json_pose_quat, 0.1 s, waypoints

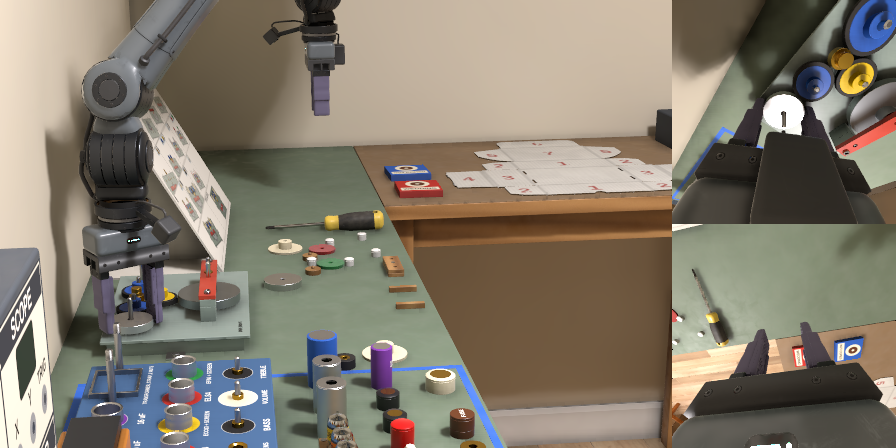R 143 -229 182, 0 0 -100, 1 -100 0, 46. L 433 467 38, 0 0 -100, -86 -51 0, 55. Base. Camera 267 1793 526, -7 -96 -27, -100 8 -2
{"right": {"position": [0.143, -0.229, 0.182], "rotation": [0.001, 1.000, 0.006, -0.002], "gripper": 0.046}, "left": {"position": [0.433, 0.467, 0.038], "rotation": [0.000, -0.868, 0.496, 0.000], "gripper": 0.055}, "base": [0.000, 0.000, 0.000]}

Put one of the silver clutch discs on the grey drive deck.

{"right": {"position": [0.144, -0.229, 0.182], "rotation": [0.001, 1.000, 0.001, -0.002]}, "left": {"rotation": [0.001, -0.869, 0.495, 0.001], "gripper": 0.065}}
